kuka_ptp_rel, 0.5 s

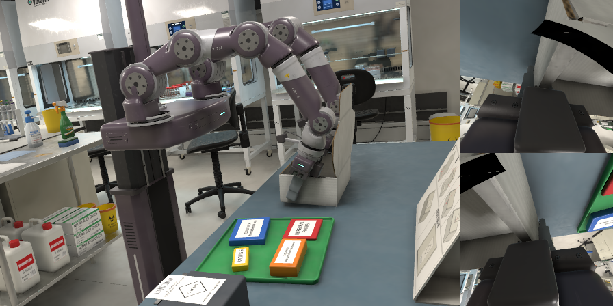R joints -13 63 15 74 7 53 8, 411 -83 36, -44 0 -90, 0 -100 0, 14. L joints -5 62 15 78 3 51 4, 409 147 37, -44 0 -90, 1 -100 0, 14. Torso joints 821. Base. Camera 803 -1218 461, -43 87 -23, 90 41 -14

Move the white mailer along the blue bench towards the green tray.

R: PTP_REL {A1 0.06, A2 2.17, A3 -0.34, A4 -2.04, A5 -0.03, A6 0.41, A7 -0.01}
R: GRIP(10.2)
L: PTP_REL {A1 0.17, A2 2.22, A3 -0.33, A4 -2.13, A5 -0.08, A6 0.44, A7 -0.10}
L: GRIP(10.2)
